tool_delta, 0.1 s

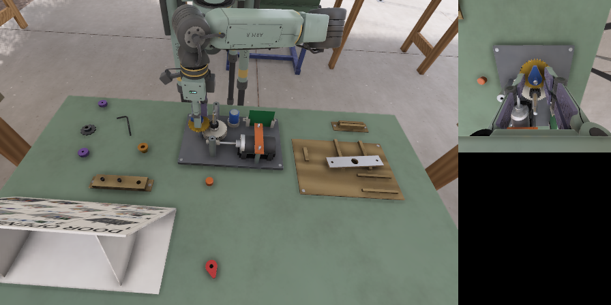R -69 471 481, 0 100 1, 5 -1 100, 36. Base. Camera 1411, 3 80 60, 100 -4 0

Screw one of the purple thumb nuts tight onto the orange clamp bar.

R502499483500500499500
